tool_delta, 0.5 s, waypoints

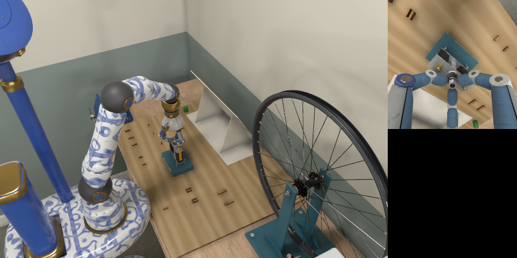R -123 989 1050, 0 100 -1, -59 0 80, 19, tips 0 -18 133, 15 9 132, -15 9 133. Base. Camera 1140, -3 66 75, 100 4 0

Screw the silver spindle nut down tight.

R500500500500500376501t500500500i500500500m500500500 B500500500
